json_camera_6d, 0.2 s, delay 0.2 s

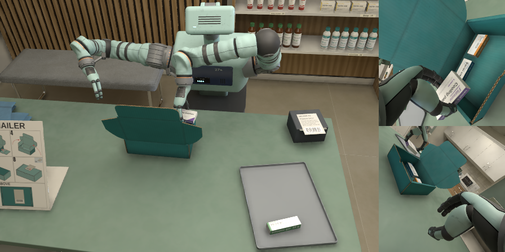R -365 -127 1419, 13 87 47, 34 40 -85, 35, tips 13 15 104, 18 63 105, 4 63 105. L -19 -43 1309, 24 68 69, 32 -73 61, 44, tips 12 -10 104, 18 -67 106, 3 -68 105. Base. Camera 967, -4 -75 -67
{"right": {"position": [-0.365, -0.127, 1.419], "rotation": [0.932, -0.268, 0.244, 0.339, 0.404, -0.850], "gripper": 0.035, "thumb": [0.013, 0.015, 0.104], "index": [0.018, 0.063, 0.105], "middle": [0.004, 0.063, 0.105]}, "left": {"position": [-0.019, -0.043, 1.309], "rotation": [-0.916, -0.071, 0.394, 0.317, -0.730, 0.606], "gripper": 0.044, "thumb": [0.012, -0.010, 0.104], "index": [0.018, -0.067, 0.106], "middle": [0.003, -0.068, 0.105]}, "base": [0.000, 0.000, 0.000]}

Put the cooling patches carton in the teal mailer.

{"right": {"position": [-0.365, -0.127, 1.419], "rotation": [0.932, -0.268, 0.245, 0.339, 0.403, -0.850], "gripper": 0.035, "thumb": [0.013, 0.015, 0.104], "index": [0.018, 0.063, 0.105], "middle": [0.004, 0.064, 0.105]}, "left": {"position": [-0.050, -0.040, 1.324], "rotation": [-0.957, 0.022, 0.291, 0.175, -0.755, 0.632], "gripper": 0.029, "thumb": [0.014, -0.027, 0.102], "index": [0.017, -0.057, 0.104], "middle": [0.003, -0.062, 0.104]}, "base": [0.000, 0.000, 0.000]}
